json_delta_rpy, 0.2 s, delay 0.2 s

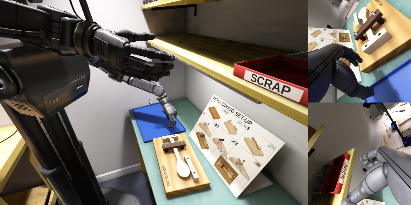R 515 -80 646, 74 65 -16, 59 -75 -30, 81, tips 13 -10 103, 18 89 104, 3 90 105, -11 90 102, -24 88 86. L 395 393 110, 17 9 -98, -69 73 -5, 56, tips 12 -5 104, 20 -73 105, 6 -73 105, -8 -34 55, -18 -32 50. Base. Camera 619 -371 703, -34 80 -49, 93 35 -8

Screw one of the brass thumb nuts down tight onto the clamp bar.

{"right": {"position": {"x": 0.1, "y": 0.4, "z": 0.0}}, "left": {"position": {"x": -3.6, "y": 10.6, "z": -19.5}, "rotation": {"roll": -1.3, "pitch": 1.1, "yaw": 1.4}}}
